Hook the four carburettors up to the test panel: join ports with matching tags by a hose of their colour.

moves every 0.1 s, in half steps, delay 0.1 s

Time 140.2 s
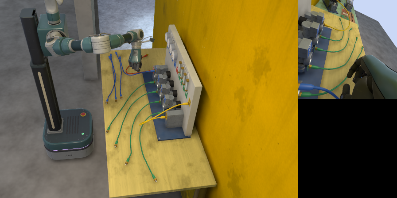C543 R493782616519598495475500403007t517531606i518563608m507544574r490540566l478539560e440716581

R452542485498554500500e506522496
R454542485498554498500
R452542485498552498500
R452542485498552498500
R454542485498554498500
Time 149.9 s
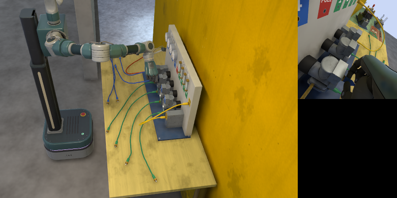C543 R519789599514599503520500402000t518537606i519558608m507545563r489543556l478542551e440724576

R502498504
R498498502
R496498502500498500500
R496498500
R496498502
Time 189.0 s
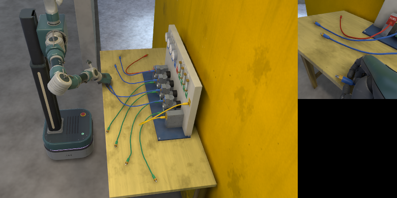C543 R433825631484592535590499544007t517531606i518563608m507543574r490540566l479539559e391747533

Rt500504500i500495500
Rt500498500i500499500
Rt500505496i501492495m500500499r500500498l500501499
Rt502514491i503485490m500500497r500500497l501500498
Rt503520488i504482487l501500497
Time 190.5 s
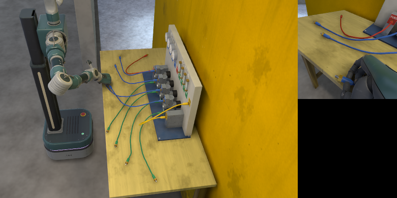C543 R433825632482592536590500544000t518536606i518557608m507544564r490541558l479540552e392747534

R506488498
R512474498t501518488i504482487m500501499r500501499l500501499
R518460496500502500500t501514492i503486491m500501498r500501498l500501499
R526452496500506500500t500510495i502490494
R536448497498512498500t500509495i502491494r500501499
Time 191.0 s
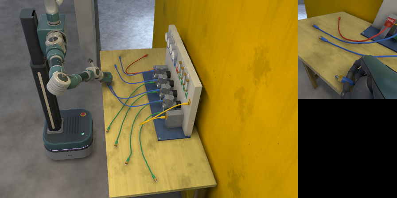C543 R436820631482592536590500544000t518536606i519557608m507545562r490542556l478541551e389746533

R546448497498522498500
R552452495500532500500m500500501
R556456497500540500500
R558456497498544500500
R556458499498546498500t501510495i501489494
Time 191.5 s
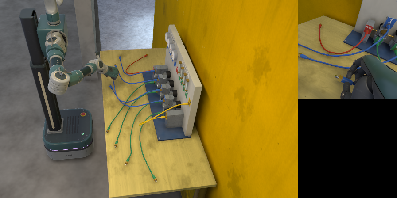C543 R449807629491592539598500521001t518535606i519557608m507545562r490543555l478542550e391744533

R554458497498546498500e544494515
R556456497498546500500
R560458495498546500500t501509495i502490494
R566456495498546498500t501510495
R568458495498546498500t501512493i503488492
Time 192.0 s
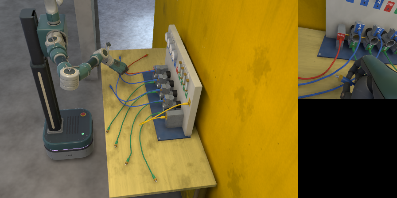C543 R466795628508592538598500478001t518535606i518557608m507545562r490543555l478542550e405740539

R570460495498546500500t500509495i502490494
R572460495498544500500t500510495e557468543
R572460495498544500500
R572462493498544500500t501509495
R572466495498544500500
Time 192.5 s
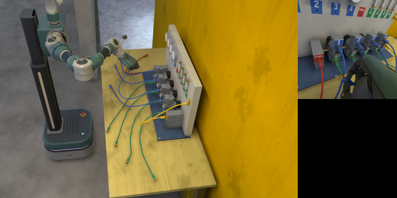C543 R486784626523592530580500440001t518535606i518557608m507545562r490543555l478542550e421733550

R574468495498544500500
R574468495498542498500e547476561
R574470495498542498500e543472565
R574468495500544500500e543476571
R572468495500542500500t500511494i502488493
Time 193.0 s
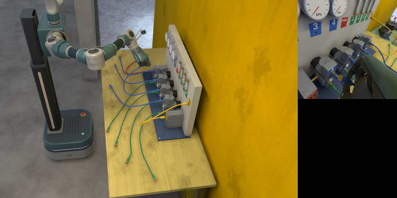C543 R507775623533593518549499413001t518535606i518557608m507545562r490543555l478542550e434727567

R570472497498538500500t500509495i502490494
R568478499498532500500
R560482503500522498500t500510495
R548488503500512498500t501512493i503488492
R532494503t501514492i503486490
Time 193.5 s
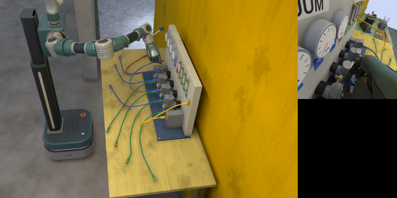C543 R527769622536593507519500402001t518535606i518557608m507545562r490543555l478542550e444724586

R520498504498502498500t501510495i503489493
R508498502t500509495i502490494
hold
Rt502509495
hold
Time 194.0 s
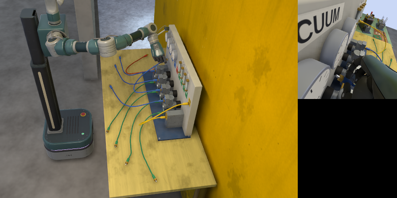C543 R532768622537593505516499401001t516535606i519557608m507545562r490543555l478542550e446725591

hold
hold
hold
R496498504
hold
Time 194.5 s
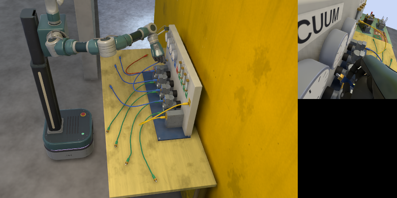C543 R532768622537593505517499401001t518534606i518557608m507545562r490543555l478542550e446725591

hold
hold
hold
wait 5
R504494500500494500500
R512492498498486500500
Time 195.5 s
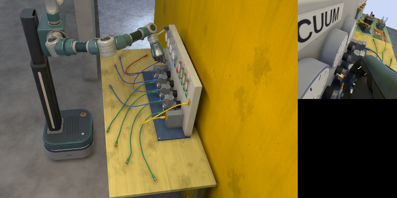C543 R532768623537593505517499401001t518534606i519557608m507545562r490543555l478542550e446725591

R518492500498486500500
R520494502500490498500
R520496504
R516498504
R510494506
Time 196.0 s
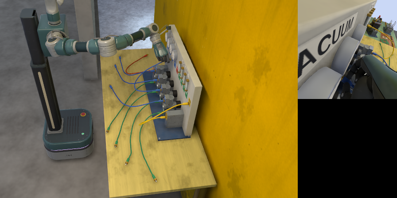C543 R538767623537593508526498403001t518534606i519557608m507545562r490543555l478542550e446725592

R510490506498502500500t501512494i502489493
R508490508t502514493i503487492
R506492506500502500500t503516491i503485490
R504494504t504518490i504483489
Rt504520488i504482487
